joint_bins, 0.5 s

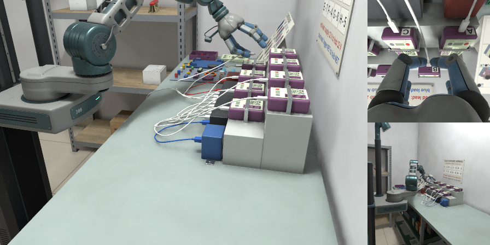R joints -6 -60 46 64 49 37 -23, 643 428 991, 67 1 -75, 51 72 47, 83, tips 0 -18 157, 17 0 156, 0 84 158, -85 0 158. Torso joints 572. Base. Camera 743 -795 1276, -26 86 -44, 96 28 -1

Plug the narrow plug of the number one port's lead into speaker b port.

111 158 138 107 127 136 115 108 128 128 128 128 128 128 128 128 128 128 128 128 128 128 128 128
